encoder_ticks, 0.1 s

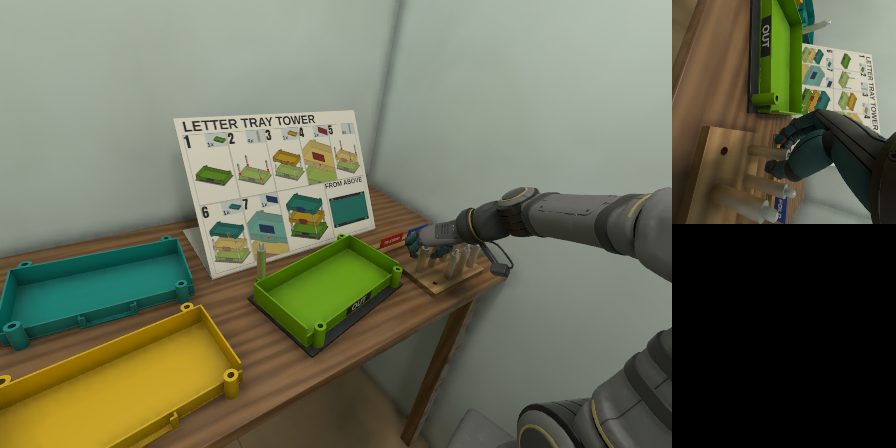R joints 39 -13 -9 128 50 40 -124, 375 -219 63, 28 -45 -85, 84 54 0, 24, tips 13 20 105, 20 57 105, 5 58 105. Torso joints 327. Camera 172 360 450, 52 -68 -51, -75 -66 12
2489,1895,1951,3510,2619,2498,638,24,13,20,105,20,57,105,5,58,105,327

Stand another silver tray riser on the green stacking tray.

2490,1896,1950,3508,2618,2499,638,20,13,25,105,18,55,105,4,55,105,327
